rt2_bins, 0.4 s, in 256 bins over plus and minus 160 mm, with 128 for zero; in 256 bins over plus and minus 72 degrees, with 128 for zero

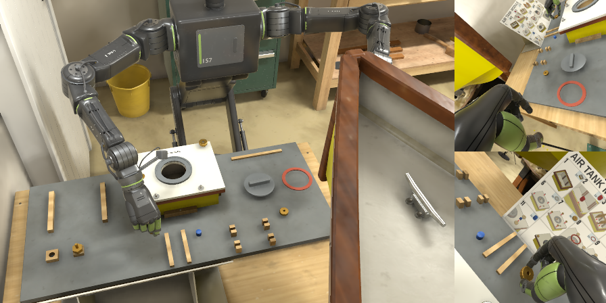R 623 -320 87, 1 -1 -100, 96 29 0, 9, tips 15 30 124, 15 64 125, 6 45 63, -10 43 56, -22 41 51. L 497 295 191, 1 0 -100, -68 73 -1, 22, tips 15 -21 124, 15 -73 125, 7 -43 74, -10 -40 66, -21 -39 60. Base. Camera 1373 -308 1095, -69 18 -70, 25 97 1

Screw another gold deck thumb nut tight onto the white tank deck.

0 110 134 167 128 128 178 255 128 128 128 128 128 128 128 128 128 128 128 128 128 128 128 128 128 128 128 128 128 197 128 128 128 128 128 128 128 128 128 128 128 128 128 128 128 128 128 128
